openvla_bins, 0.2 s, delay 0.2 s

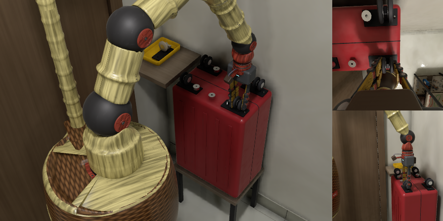R 274 -30 1697, 5 72 69, 77 41 -49, 32. Camera 1206, -5 -72 -69

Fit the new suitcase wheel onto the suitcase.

128 128 128 128 128 128 89
